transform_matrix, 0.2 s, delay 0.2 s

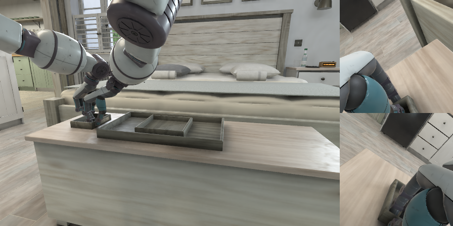R 844 299 28, 1 13 -99, 1 99 13, 3, tips 22 46 153, 30 69 155, 6 70 154. L 934 400 27, 0 -12 -99, 0 -99 12, 0, tips 22 -48 153, 25 -71 154, 9 -54 88. Camera 136 -235 280, 93 26 -25, 27 -96 -1
right matrix: -1.000 0.015 0.007 0.844 0.015 0.991 0.132 0.299 -0.005 0.133 -0.991 0.028; gripper: 0.003; thumb: 0.022 0.046 0.153; index: 0.030 0.069 0.155; middle: 0.006 0.070 0.154
left matrix: 1.000 0.004 0.000 0.934 0.004 -0.993 -0.118 0.400 -0.001 0.118 -0.993 0.027; gripper: 0.000; thumb: 0.022 -0.048 0.153; index: 0.025 -0.071 0.154; middle: 0.009 -0.054 0.088

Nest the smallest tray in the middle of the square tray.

right matrix: -1.000 0.013 0.007 0.844 0.014 0.992 0.129 0.297 -0.005 0.129 -0.992 0.061; gripper: 0.000; thumb: 0.025 0.076 0.140; index: 0.029 0.049 0.146; middle: 0.007 0.060 0.149
left matrix: 1.000 0.003 -0.002 0.935 0.003 -0.993 -0.114 0.398 -0.002 0.114 -0.993 0.060; thumb: 0.026 -0.079 0.139; index: 0.029 -0.043 0.142; middle: 0.009 -0.054 0.083
